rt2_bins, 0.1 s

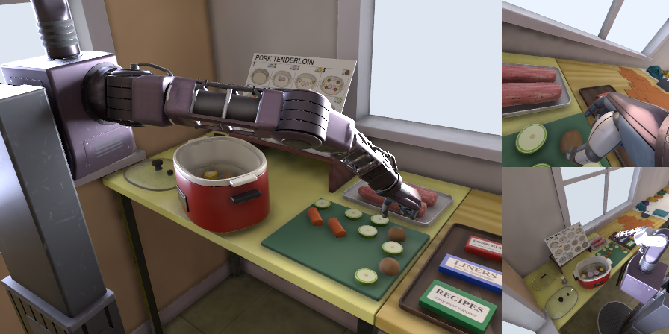R 475 -559 81, 22 17 -96, 51 -86 -4, 37, tips 13 5 105, 13 74 105, 5 37 62, -8 33 56, -18 33 50. Base. Camera -389 -758 628, 73 54 -43, 56 -82 -8

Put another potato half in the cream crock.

0 128 128 127 128 128 128 137 128 128 128 128 128 128 128 128 128 128 128 128 128 128 128 128 128 128
